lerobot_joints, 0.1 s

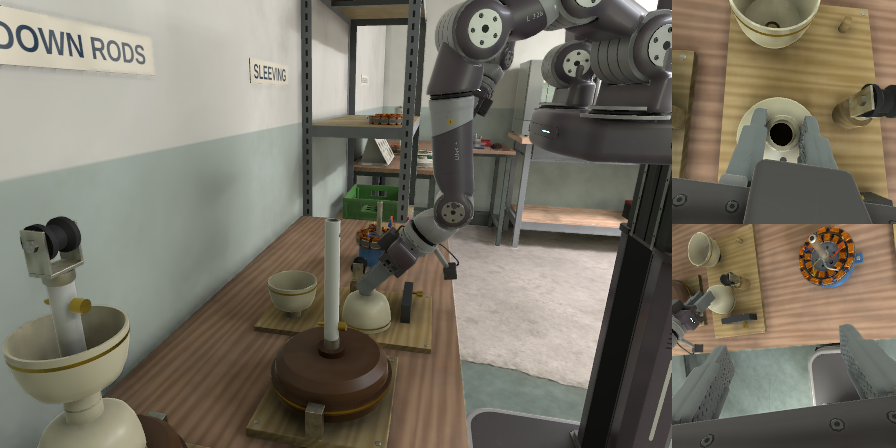R joints -3 -8 38 140 -50 -26 -123, 326 -98 340, 42 36 -84, 5 -93 -37, 94. L joints 22 62 37 88 -26 -48 -5, 479 278 84, 65 -9 -75, -14 -99 0, 31. Torso joints 858. Base. Camera 380 1027 431, 20 -93 -29, -98 -22 1
{"right_j1.pos": -3.4, "right_j2.pos": -7.5, "right_j3.pos": 37.6, "right_j4.pos": 139.5, "right_j5.pos": -50.0, "right_j6.pos": -25.8, "right_j7.pos": -122.9, "right_grip.pos": 100, "left_j1.pos": 21.6, "left_j2.pos": 61.9, "left_j3.pos": 37.1, "left_j4.pos": 88.0, "left_j5.pos": -25.8, "left_j6.pos": -47.6, "left_j7.pos": -5.1, "left_grip.pos": 33, "t1.pos": 857.7, "forward.pos": 0.0, "left.pos": 0.0, "turn_left.pos": 0.0}

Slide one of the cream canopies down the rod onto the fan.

{"right_j1.pos": -3.4, "right_j2.pos": -7.6, "right_j3.pos": 37.6, "right_j4.pos": 139.6, "right_j5.pos": -50.0, "right_j6.pos": -25.8, "right_j7.pos": -122.9, "right_grip.pos": 100, "left_j1.pos": 21.5, "left_j2.pos": 57.2, "left_j3.pos": 37.5, "left_j4.pos": 91.8, "left_j5.pos": -26.0, "left_j6.pos": -47.1, "left_j7.pos": -4.8, "left_grip.pos": 28, "t1.pos": 857.8, "forward.pos": -0.2, "left.pos": 0.2, "turn_left.pos": 0.0}
